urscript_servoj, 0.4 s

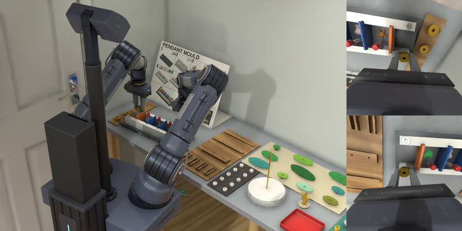R joints -9 48 24 87 -40 64 -133, 489 -28 67, -1 0 -100, -5 100 0, 27. L joints -38 54 -66 90 32 60 149, 512 241 65, -1 0 -100, 4 100 0, 27. Torso joints 476. Camera -1077 -991 1236, 71 47 -52, 55 -84 0
servoj([-0.1497, 0.8356, 0.4232, 1.5257, -0.6977, 1.1231, -2.3197]) # right
rq_move(192) # right
servoj([-0.6693, 0.9369, -1.1464, 1.5694, 0.5641, 1.0442, 2.6053]) # left
rq_move(192) # left
set_torso([0.476])

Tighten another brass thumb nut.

servoj([-0.2686, 0.8037, 0.2349, 1.5306, -0.5560, 1.0559, -1.5197]) # right
rq_move(212) # right
servoj([-0.5769, 0.8118, -0.9265, 1.5707, 0.3231, 0.9716, 1.8306]) # left
rq_move(212) # left
